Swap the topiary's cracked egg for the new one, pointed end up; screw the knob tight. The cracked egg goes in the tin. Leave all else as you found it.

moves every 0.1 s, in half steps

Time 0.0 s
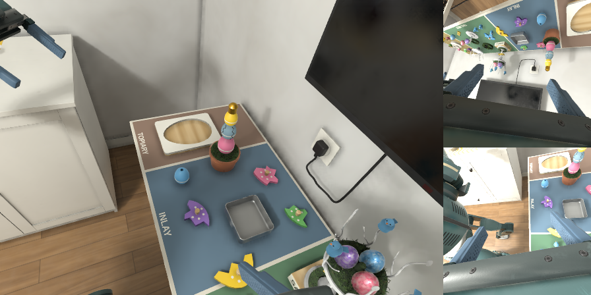C548 R505572262458565563585503553110e499578172 L424572360576561478526501596110e331587345

hold
B504502502
B513507507
B526515513
B539523519
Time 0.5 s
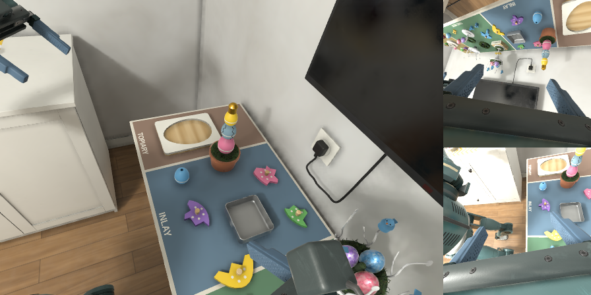C548 R510572270457565562583503555110e504578178 L426572366577561481524501597110e333587348

B548528523
B553531526
B553531526
B550529525
B543525521
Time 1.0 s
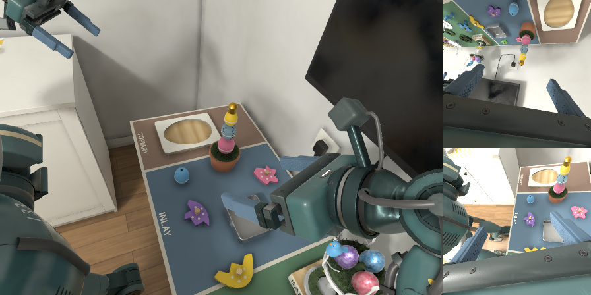C548 R526572304451565558578503562110e529578211 L435573392578561487515501599110e343587365

B533519516
B520512510
hold
hold
hold
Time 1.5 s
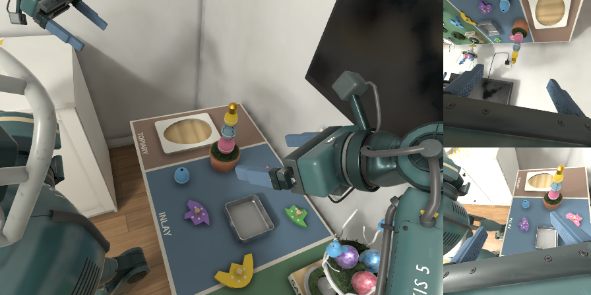C548 R530572313450565557576503564110e537578224 L436572399579561489513501599110e346587371

hold
hold
hold
hold
Le506512515
Le514532533
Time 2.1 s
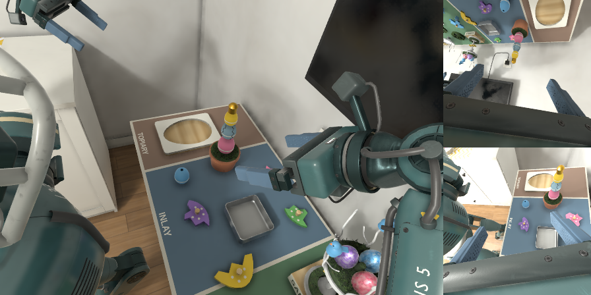C548 R530572313450565557576503564110e536578224 L436572399579561489513501599110e347588372

Le521542543
Le527544547
Le528542545
Le528538540
Le529532537
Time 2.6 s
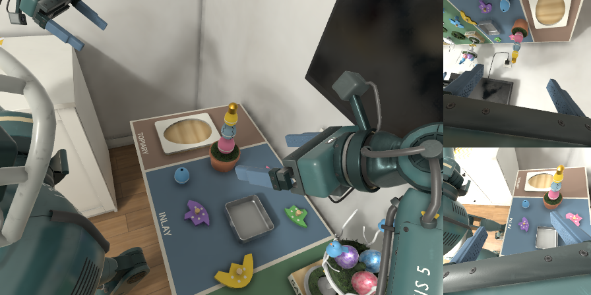C548 R530572313450565557577503564110e537577224 L436572399579561490513501599110e353599383

L502502499498500501500e532530538
Re501502502 Le532528534
Le532526530
Le528522525
Le527516521
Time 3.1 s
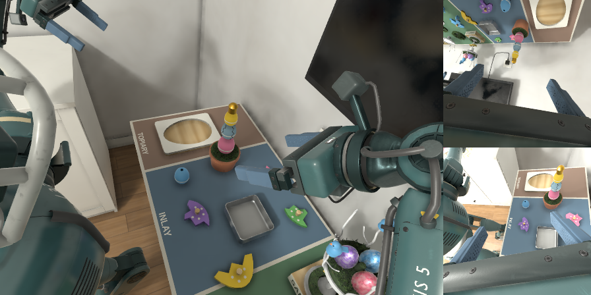C548 R530572313450565557576503564110e537578224 L436572399579561489513501599110e361606391

Le523514518
Le522512516
Le525512518
Le525512518
Le522510515
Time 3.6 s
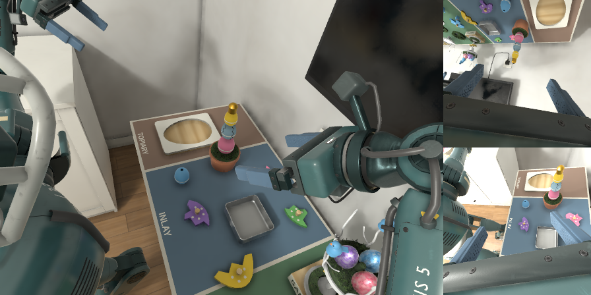C548 R530572313450565557577503564110e537578224 L436572399579561490512501599110e367609396

Le518508512
Le515506509
L500500500500500500460e517506510
R499510507500504500500 L510504498501502502460e521502513
R496524517500508500500 L524508496502504506460
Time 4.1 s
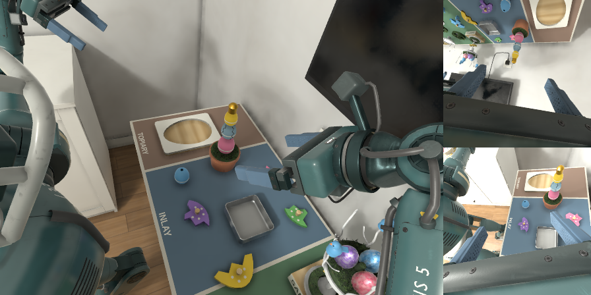C548 R530573314450565557577503564110e537578224 L437573399578561489513501599098e372611399

R495544535502514499500 L550514494506506513460
R492562552504522500500 L572518491509510520461
R490580563504528500500e506522489 L590524487508514525500
R490588568504532500500 L598526486509514526500
R488590568504532500500 L601526487511514526500
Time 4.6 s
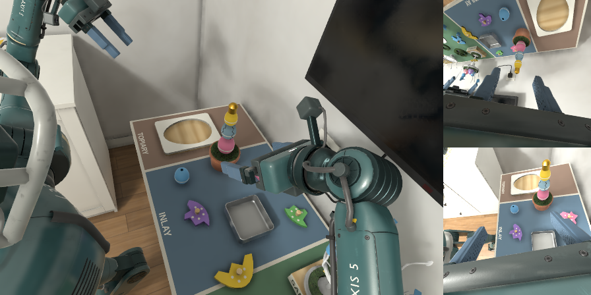C548 R528589327463564568588502547110e538583222 L455578396565575487522497597053e379600403

R489592570504532500500 L603526486511514526500
R489592570504532500500 L603526486511514526500
R489590570504534498500 L601526487511514526500e581430511
R489590570504534498500 L601524487511514526500e587430504
R489590570504534498500 L601524487511514526500
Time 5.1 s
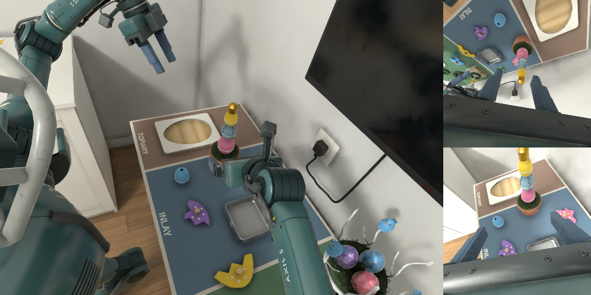C548 R525613345484561577598500519110e539585229 L482584392544589488536495593050e399582406

R488592568504532500500 L601526487510514524500
R488590568504532500500 L601524487510514524500
R488590568504532498500 L601524487510514524500
R490590568504532498500 L601524487510514524500
R495590565504528500500 L596526491511514526500
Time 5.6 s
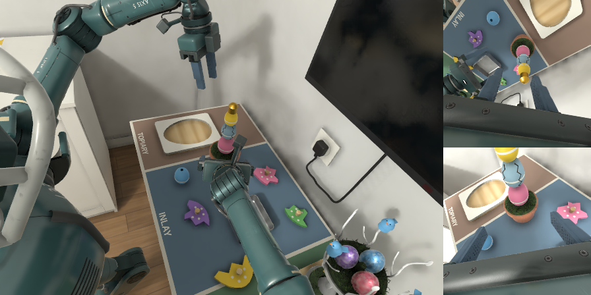C548 R522636363507559581600500492110e538589248 L508591389521598492549496587050e429570401

R501586558504518500500 L592530495511514526500e619476442
R505572546 L575532498510512524500
R505554533 L554532505509512520500
R503530518 L532524508508530514500
R503514507 L513512505504558505500
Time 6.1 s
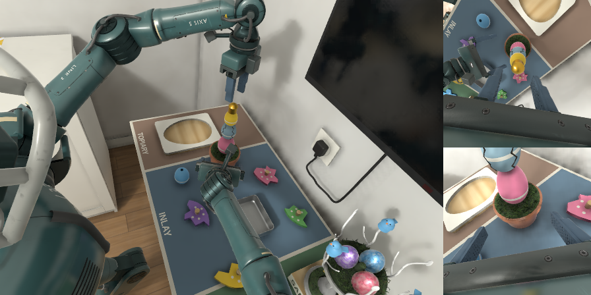C548 R523653373513557581599501484110e535605259 L525599389500600499562500578050e454568388

L503502501502578499500
L498498501500584500500
L498500501500586500500
L500500500500586500500
L500500500500564500500
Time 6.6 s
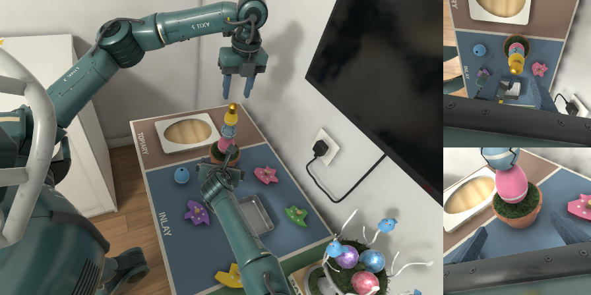C548 R523653373513557581599500484110e535605259 L525599389500600500599500517050e455570389

L500500500500532500500
L500500500
hold
hold
R501508508 L500510500
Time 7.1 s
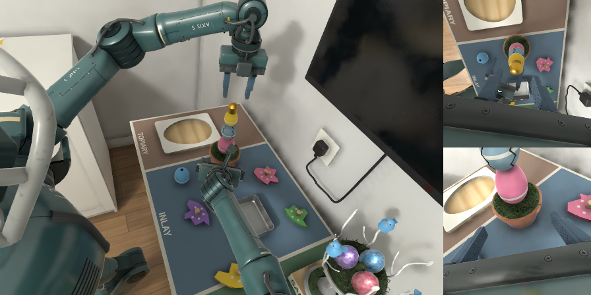C548 R523653374513557581599500484110e535605259 L525599389500600500600500503050e455570389

R506520519 L497524499
R508534534e486516528 L496538502
R510544544e478522544 L496544502
R509542546e475522548 L500542500
R508538544e474522542 L500538500
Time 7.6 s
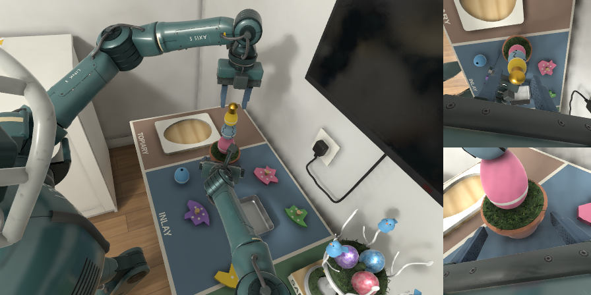C548 R525663383513558581599500484110e531609267 L525609389500600500600500503050e453574392

R507526541e474514542 L500526500
R504516535e476508536
R503508523e484504524
Re494502507
hold
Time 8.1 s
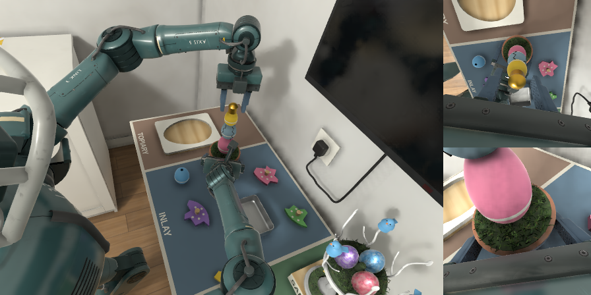C548 R527666389513558581599500484110e526611275 L525611389500600500600500503050e452575393

hold
L500502500
hold
R500500500500502500460 L500500500502500499460
R500500500500502500460 L500500500502500499460
R498500501500500500460 L499500498500500500460
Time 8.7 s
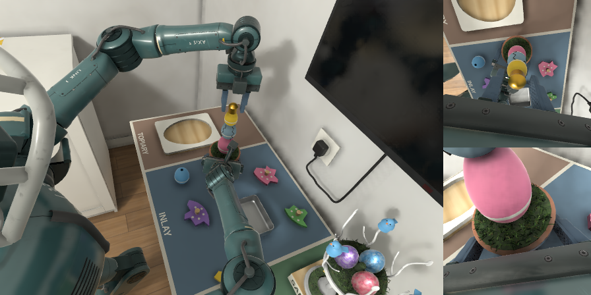C548 R527666389514558581599500483099e526612274 L525611389500600501600500503038e452575393

R498500501500500500460 L500500500498500501462
R498500501500500500490 L500500500500490500500
R500500500500500500490 L500500500500450500500
R500500500500500500490 L500500500500410500500
L500500500500388500500e496486495
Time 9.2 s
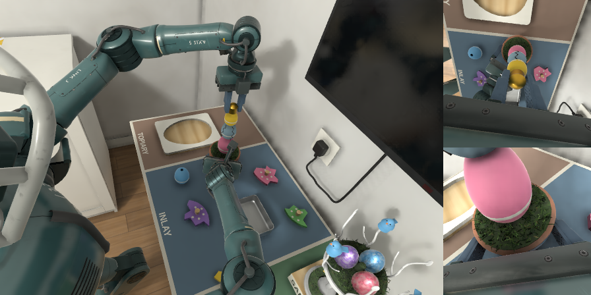C548 R526666389514558581599500483095e526612274 L525611389500600501594500534026e452575393

L500500500499384498500
L500500500501384497500
L500500500502386499500
L500500500502386499500
L500500500502384499500
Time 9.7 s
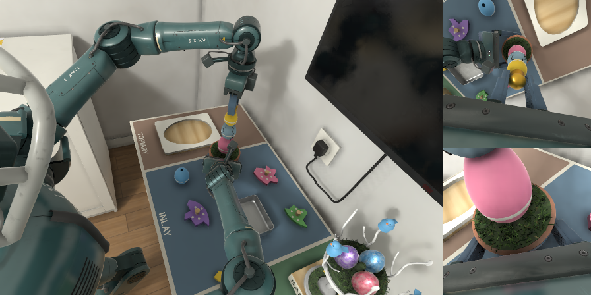C548 R526666389514558581599500483095e526612274 L525611389500600500520500598026e451572392

L500500500502384499500e497484493
L500500500502384499500
L500500500502384499500
L500498500502386499500
L500498500500386500500
